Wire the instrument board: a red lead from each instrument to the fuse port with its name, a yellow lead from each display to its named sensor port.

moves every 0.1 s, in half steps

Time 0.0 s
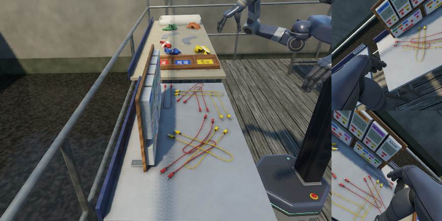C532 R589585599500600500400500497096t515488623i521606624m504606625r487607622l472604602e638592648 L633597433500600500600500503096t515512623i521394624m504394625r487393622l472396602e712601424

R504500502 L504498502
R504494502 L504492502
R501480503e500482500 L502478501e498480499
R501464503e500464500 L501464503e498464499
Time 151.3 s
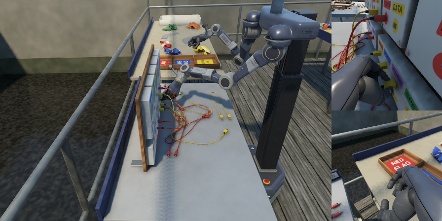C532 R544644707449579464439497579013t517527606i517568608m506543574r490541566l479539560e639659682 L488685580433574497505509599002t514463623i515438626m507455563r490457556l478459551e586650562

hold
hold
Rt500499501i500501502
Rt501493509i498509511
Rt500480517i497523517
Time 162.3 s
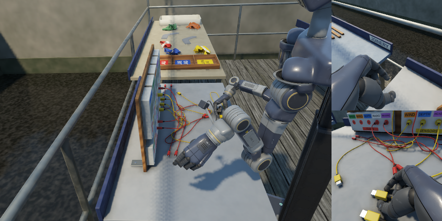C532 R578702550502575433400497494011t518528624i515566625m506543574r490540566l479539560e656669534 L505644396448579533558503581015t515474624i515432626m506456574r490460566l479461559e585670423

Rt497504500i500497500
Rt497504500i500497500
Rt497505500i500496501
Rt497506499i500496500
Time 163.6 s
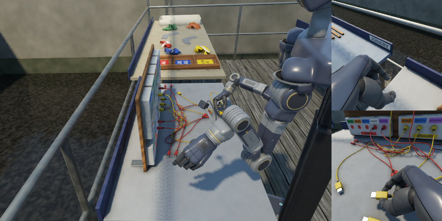C532 R575694552498575434400497499002t515535624i517560626m506543569r490540561l479540555e657668535 L505644396448579533558503581015t515474624i515432626m506456574r490460566l479461559e585670422

R457446545499530502500i500488496m500500497r500500497l500500498
R450460550499534502500m500500497l500500498
R448466550500538500500t501515495i502486495m500500497r500501498l500501498
R448468550500538500500t501517494i503483494m500500497e494492524
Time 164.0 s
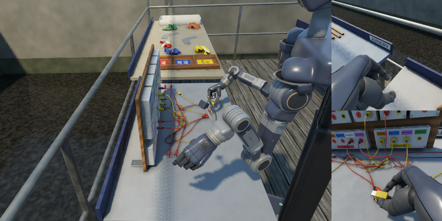C532 R564684562482575436403497523003t517534624i515560625m507544566r491540558l479540552e655667541 L505644396448579533558504581015t515474624i515432626m506456574r490460566l479461559e585670422

R447468547502538501500t502519493i504481493m500501498r499501499l500501499e493490525
R447470547502538501500t502522492i504479491m500501498r499501499l500501499
R446470544502538501500t502524491i503476490m500501499
R444470544500536500500t503525490i503475489r500501499
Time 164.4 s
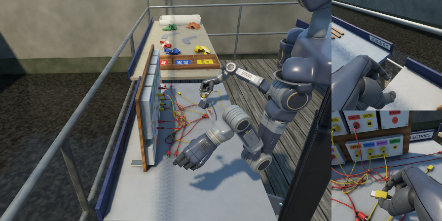C532 R551678573465575444413497549003t517534624i519560626m507545563r490541557l478542551e653664547 L505644396448579533558503581015t515474624i515432626m506456574r490460566l479461559e585670423

R445470542500536500500r500502499
R447474538502538501500
R448476534502538501500
R452476530500538500500
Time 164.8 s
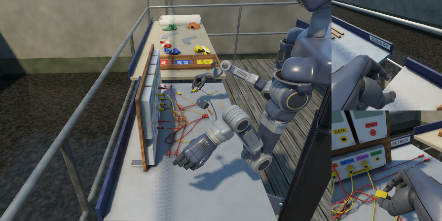C532 R539672582451575455430497571003t519534624i515560625m507545563r490543556l478542551e647662552 L505644396448579533558503581015t515474624i515432626m506456574r490460566l479461559e585670423

R454478526500538500500
R453482523502538501500
R457488519502538501500e465492511
R461494516500538500500
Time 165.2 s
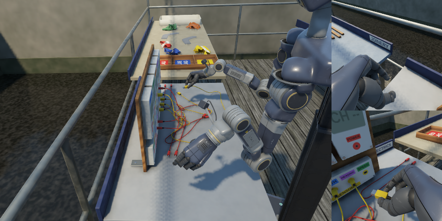C532 R528668588441575471452496588003t519534624i515560625m507545563r490543556l478542551e640661555 L505644396448579533558503582015t515474624i515432626m506456574r490460566l479461559e585670423

R468504514500538500500t501521492i504479491
R473512512500536500500t500519493i503482493
R476524509500536500500t500511496i502488496m500501499
R479532508500538500500t500511497
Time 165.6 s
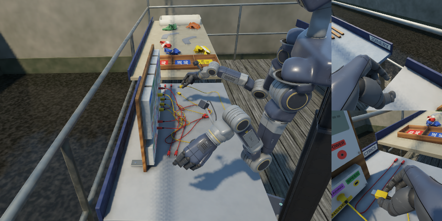C532 R521671592435575488478497597004t519534624i516560625m507545563r490543556l478542551e632661553 L505644396448579533558503582015t515474624i515432626m506456574r490460566l479461559e585670422

R475542507501538498500t500512496i502487496
R465544505503536499500i502489497
R444540504502528501500t500515495i502486495m500499501
R429534504499518502500t500517495i503483494
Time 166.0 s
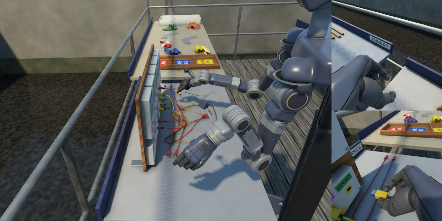C532 R512680594435576505503496600004t519534624i515560626m507545562r490543556l478542551e621659551 L505644396448579533558503582015t515474624i515432626m506456574r490460566l479461559e585670422

R436524503500508500500t500514496i503485495e436462512
R455512503t500516495i503483494
R480502502t500519493i503481492
Rt500517494i502483493
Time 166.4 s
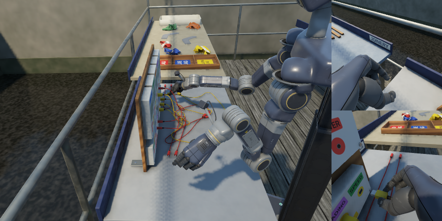C532 R501684595435576507506496600003t518534624i516560625m507545563r490543556l478542551e611653552 L505644396448579533558503581015t515474624i515432626m506456574r490460566l479461559e585670422

R503498499t500511496i502488496
hold
hold
hold
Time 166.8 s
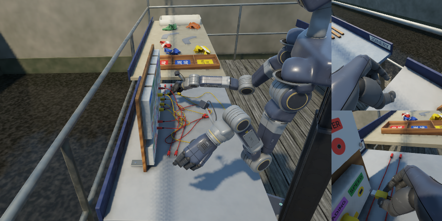C532 R501684595435576507506496600004t518533624i516560625m507545563r490543556l478542551e610653552 L505644396448579533558503582015t515474624i515432626m506456574r490460566l479461559e585670422

R481500498508494497500
R464500498513488495500
R468498499509490495500
R480498500
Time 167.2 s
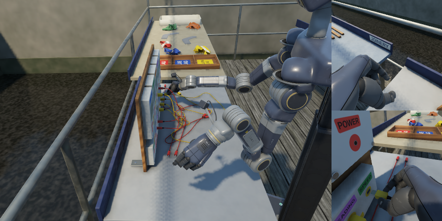C532 R495685595437577508500490600004t518533624i516560625m507545563r490543556l478542551e606649553 L505644396448579533558503582015t515474624i515432626m506456574r490460566l479461559e585670422

R486498498
R489498500
hold
Rt501514496i502485495
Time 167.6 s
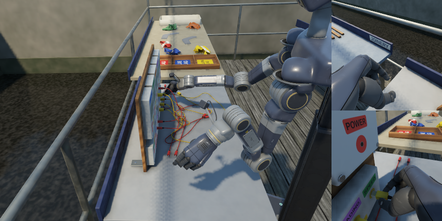C532 R493684595437578508500490600004t517534624i516560625m507545563r490543556l478542551e603647552 L505644396448579533558503581015t515474624i515432626m506456574r490460566l479461559e585670423

Rt503517495i503483494
R497498497t503519494i503481493
Rt504521492i504478491
R497498497500502500500t505527489i506472487
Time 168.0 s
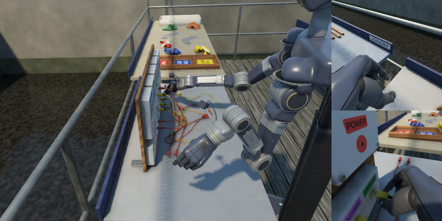C532 R493685595437578508500490600003t516534624i515560625m507545563r490543556l478542551e603647552 L505644396448579533558503581015t515474624i515432626m506456574r490460566l479461559e585670423

R492496492498506495500t506537481i508463479
R489492489497510492500t507538480i509462478
R485492489498506495500i509461477
R483494488499502497500
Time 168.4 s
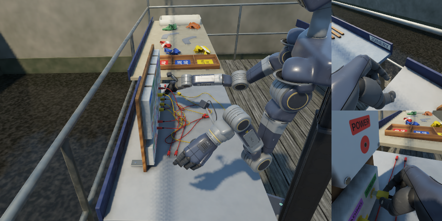C532 R493684594442581510505492599002t515536624i515561625m507545563r490543556l478542551e599644551 L506644396448579533558504581015t515474624i515432626m506456574r490460566l479461559e585670423

R481494490
R479496489
R478496486
R475496483t511533482i510458475
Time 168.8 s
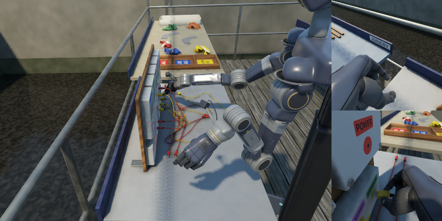C532 R492684595443582511507492599000t513539622i515564626m507545563r490543556l478542551e597643550 L506644397448579533558504581015t515474624i515432626m506456574r490460566l479461559e585670423

R473494482t507533481i509457476
R471494481
R471496481
R478502484t516528486
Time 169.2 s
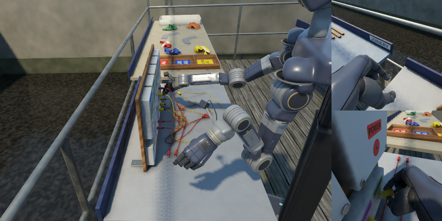C532 R489683593442581511506491599000t502547618i516565626m507545563r490543556l478542551e594641549 L505644396448579533558504582015t515474624i515432626m506456574r490460566l479461559e585670423

hold
Rt519521490
hold
hold
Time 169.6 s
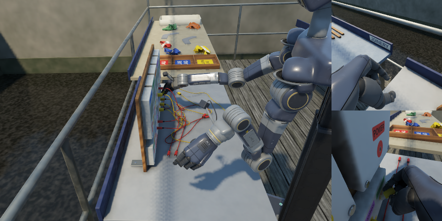C532 R488683593442581511506491599000t499550616i517564626m507545563r490543556l478542551e593640549 L506644396448579533558504581015t515474624i515432626m506456574r490460566l479461559e585670423

hold
hold
R493506486
R494504489t518519492i506459479
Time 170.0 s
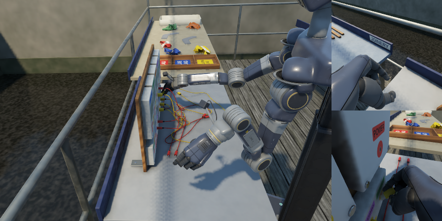C532 R488682593442581511507491599000t499550616i517564626m507545563r490543556l478542551e593640549 L506644396448579533558504581015t515474624i515432626m506456574r490460566l479461559e585670423

R500502496t515506499i502474489m500500503r500500503l500500502
R501500498t513487506i499495498m500499508r500497505l501497505
Rt512478508i494508500m500499507r500498509l501498507
R499494493498496504500t515477507i490514501m500500506
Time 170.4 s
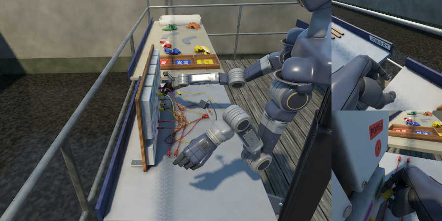C532 R488683593442581510505492599001t503536621i519561625m507544569r490540562l479539556e594641549 L505644396448579533558504582015t515474624i515432626m506456574r490460566l479461559e585670422

R515502500497498507500t516483504i494510500m499500505r500500504l500500503
R528508506495498511500t508494501i499503500l500500502
R532508507497498512500t501501500i500499500m500500502
R530508506497498512500
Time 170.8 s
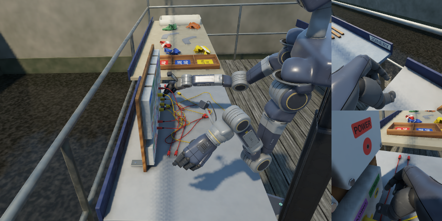C532 R492684594437577507504494600018t517523625i515569625m506544574r490540566l479539559e601646551 L505644396448579533558503582015t515474624i515432626m506456574r490460566l479461559e585670422

R528508506497498512500
R523506503496498509500i500499500e529516508
hold
hold
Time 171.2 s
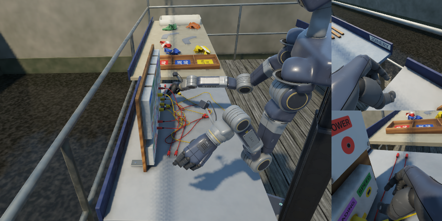C532 R496685595432573505503497600016t515525625i515568625m507544574r490540566l479539560e608650552 L505644396448579533558503582015t515474624i515432626m506456574r490460566l479461559e585670422

hold
R509498499500494500500i500501500
R516496498500484500500
R522494499500476500500
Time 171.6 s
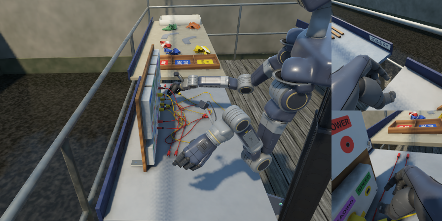C532 R497685594432573501498497600016t515525625i515569625m507544574r490540566l479539560e610652553 L505645396448579533558503581015t515474624i515432626m506456574r490460566l479461559e585670423

R527490498500470500500
R529492497501466498500
R528492497501464498500
R526494496500464500500
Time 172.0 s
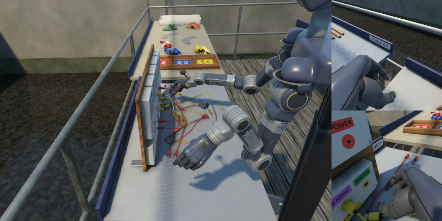C532 R503684593435574485474497596016t515525625i515569625m507544574r490540566l479539560e620654557 L505644396448579533558503581015t515474624i515432626m506456574r490460566l479461559e585670423

R524496495500464500500
R517508492500466500500e527484533
R507518488500470500500
R497528488500482500500
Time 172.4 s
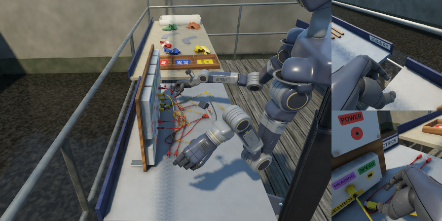C532 R506686591440574469451497587016t515525625i515569625m507544574r490540566l479539560e626652563 L505644396448579533558503581015t515474624i515432626m506456574r490460566l479461559e585670422

R486530487
R489520489
hold
hold
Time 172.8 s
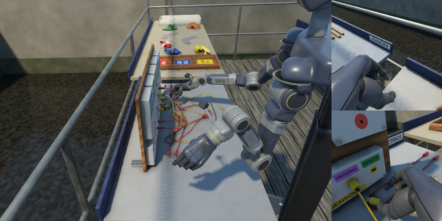C532 R504690589441574468449496586016t515525625i515569625m507544574r490540566l479539560e624652562 L505644396448579533558503581015t515474624i515432626m506456574r490460566l479461559e585670422

hold
R487514490
R472528484
R472534484
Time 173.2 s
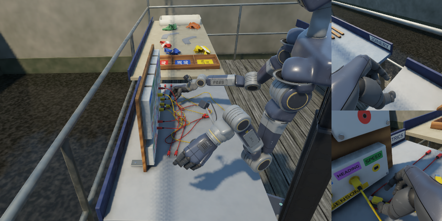C532 R501693588441574467448497586016t515525625i515569625m507544574r490540566l479539560e621651561 L505644396448579533558504582015t515474624i515432626m506456574r490460566l479461559e585670422

R480534487
R489530491502498501500
R496522498
R498512506500500500500
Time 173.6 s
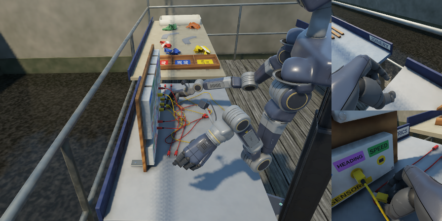C532 R498700586441574467448496585016t515525625i515569625m507544574r490540566l479539560e617651560 L505644396448579533558503581015t515474624i515432626m506456574r490460566l479461559e585670422

R495504511
R492498514
R492498514
R492498514
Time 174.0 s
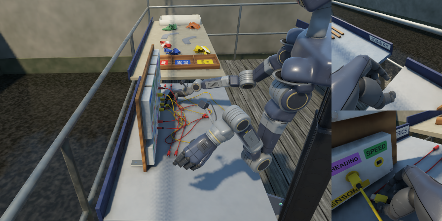C532 R496701589442574467448496585016t515525625i515569625m507544574r490540566l479539560e613648561 L505644396448579533558503582015t515474624i515432626m506456574r490460566l479461559e585670422

R494498513
hold
R502498501
hold
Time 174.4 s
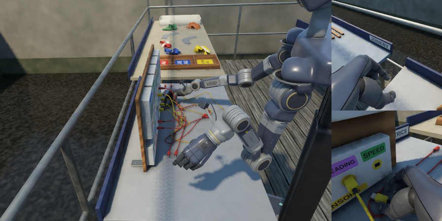C532 R495701591442574467448496585016t515525625i515569625m507544574r490540566l479539560e611646561 L505644396448579533558503581015t515474624i515432626m506456574r490460566l479461559e585670422

hold
hold
R504500495500504500500
R507504494500508500500
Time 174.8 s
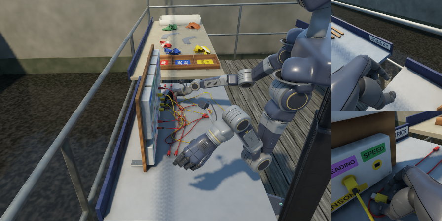C532 R495701590441574468449496586016t515525625i515569625m507544574r490540566l479539560e612647561 L505644396448579533558503581015t515474624i515432626m506456574r490460566l479461559e585670422

R508504492500510500500e503510493
R506504492500508500500
R504504495
R503506497500502500500
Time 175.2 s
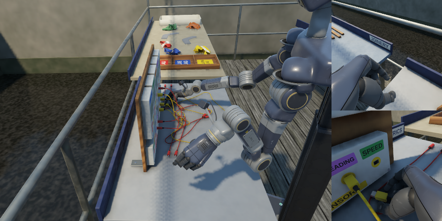C532 R496702590439574471454496588016t516526625i515569625m507544574r490540566l479539560e613649559 L505644396448579533558503581015t515474624i515432626m506456574r490460566l479461559e585670423

Rt499499500
hold
Rt497498500
hold
R502504496t498503500i500496500
Rt498504500i500495500
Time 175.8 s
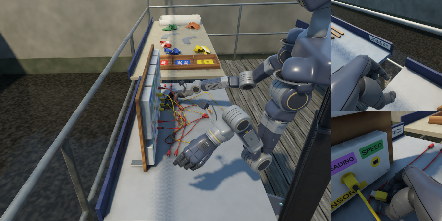C532 R496702589439574471454497589015t516526624i515568625m507544574r490540566l479539560e613649559 L505644396448579533558503581015t515474624i515432626m506456574r490460566l479461559e585670423

Ri500495500
Rt498504500i500495500
Rt498505500i500495500
Ri501495500
